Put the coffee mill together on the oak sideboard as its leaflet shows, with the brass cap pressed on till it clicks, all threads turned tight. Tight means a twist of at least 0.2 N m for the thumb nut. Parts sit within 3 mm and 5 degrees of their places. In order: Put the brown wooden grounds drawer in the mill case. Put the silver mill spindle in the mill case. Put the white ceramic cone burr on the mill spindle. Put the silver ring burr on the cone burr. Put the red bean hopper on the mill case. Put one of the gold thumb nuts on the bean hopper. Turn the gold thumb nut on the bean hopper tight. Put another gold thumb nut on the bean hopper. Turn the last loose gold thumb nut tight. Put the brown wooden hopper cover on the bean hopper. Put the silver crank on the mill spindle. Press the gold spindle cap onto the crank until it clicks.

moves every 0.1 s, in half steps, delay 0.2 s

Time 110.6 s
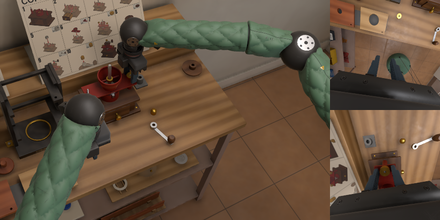C555 R503789478500600500572500431034e630723462 L478756380499600500588500547030e449744266

R504498499500388500500
R504498499500390500500
R504498499500390500500
R502494499500388500500e481520494
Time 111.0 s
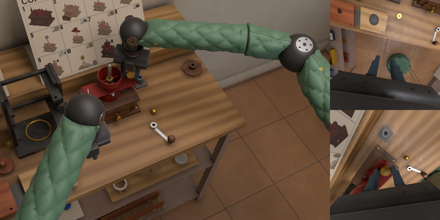C555 R503788478500600500600500494034e630726463 L478756380499600500588500547030e449744266

R502496499500388500500
R503496497500386500500
R503498497500396500500
R504496499500434500500
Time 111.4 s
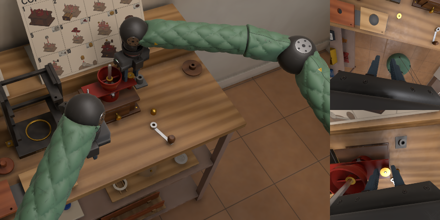C555 R503788478500600500566500575034e630730464 L478756380499600500588500547030e449744266

R502496499500474500500
hold
hold
R504498499500516500483
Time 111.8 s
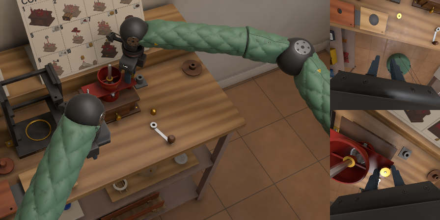C555 R503788478500600500532500595034e630731464 L478756380499600500588501547030e449744266

R504498499500534500500
R504496499500566500500
R503496497501592502500
R503496497500606500500e484492489
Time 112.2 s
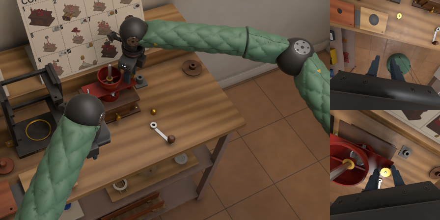C555 R503789478500600500547500588026e630730464 L478756380499600500588501547030e449744266

R503496497500608500500
R501496497500610500500
R501494497500610500500
R501494497500610500500
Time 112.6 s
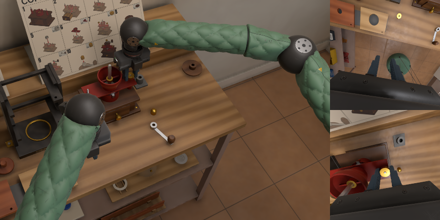C555 R504789478500600500595500533026e630727463 L478756380499600500588501547030e449744265

R501494497500608500500
R501494497500610500500
R501494497500608500500e480490486
R501494497500608500500
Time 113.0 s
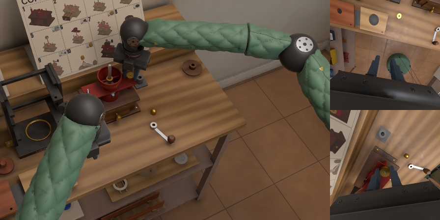C555 R504789478500600500593500464026e630725463 L478756380499600500588501547030e449744265

R501494497500606500500
R501494496500610500500
R501494497500610500500
R501494497500608500500e478490484
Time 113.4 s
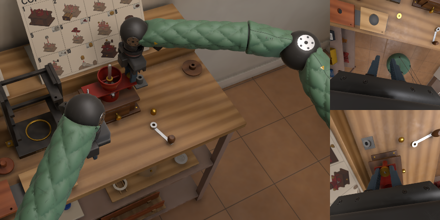C555 R504789478500600500542500409026e630721461 L478756380499600500588500547030e449744265

R501494497500608500500
R501494497500610500500
R501494497500608500500
R501494497502608499500e474484479
